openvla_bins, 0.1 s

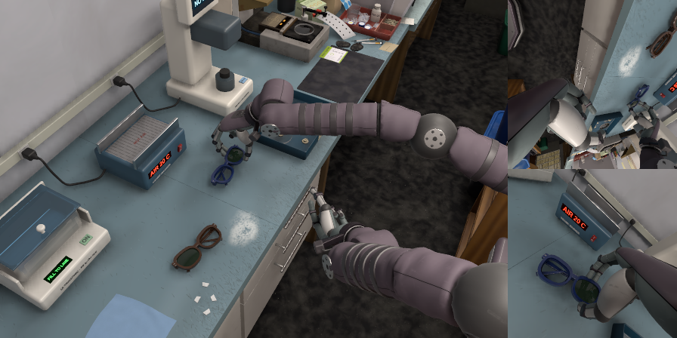R -53 -43 1338, -1 67 74, -92 -29 25, 47, tips 15 11 140, 23 72 140, 6 73 140, -9 37 57, -23 35 52. L 137 71 1116, -35 -72 60, 2 -64 -77, 19, tips 15 -17 140, 15 -66 141, 6 -35 79, -9 -32 70, -23 -32 62. Camera 1891, 0 -68 -73

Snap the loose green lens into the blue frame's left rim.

128 130 130 128 128 128 72 128 128 128 128 128 128 128 128 128 128 128 128 128 128 128 128 128 128 128 128 128 41 128 128 128 128 128 128 128 128 128 128 128 128 128 128 128
